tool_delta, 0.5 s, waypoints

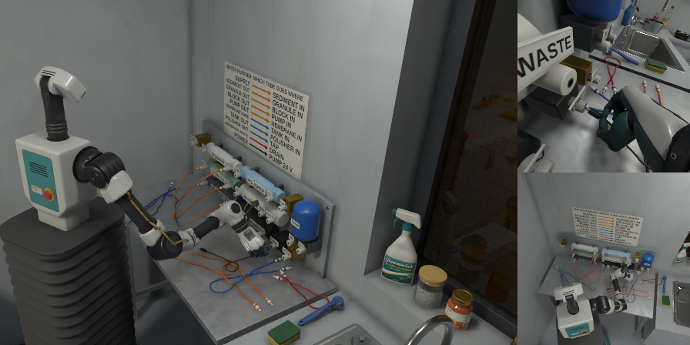R 68 1111 1533, 34 91 23, 56 0 -83, 0, tips 17 38 107, 19 52 108, 7 45 63, -10 43 56, -22 42 51. Base. Camera 1970, 2 44 90, 100 -5 0

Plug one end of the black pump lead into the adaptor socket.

R507501502500500500501t501508495i501492496m500500500r500500500l501499501 B500500500
